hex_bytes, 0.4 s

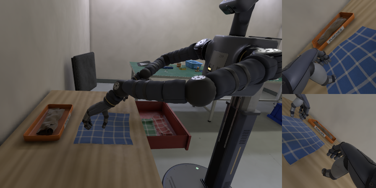R -90 412 972, -31 94 -16, -84 -35 -41, 44, tips 15 18 125, 21 76 125, 4 76 125, -12 77 122, -28 79 109. L -162 427 670, -1 100 0, 100 1 -1, 44, tips 15 -17 125, 21 -76 125, 4 -76 125, -12 -77 121, -27 -79 109. Base. Camera 1279, 3 36 93, 100 -9 0

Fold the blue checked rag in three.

8FBA4793B91577596C8BF80080080080080080080080080080080080080080080072A7D58278027FF8208AB800800800800800800800800800800800800800800800800800800
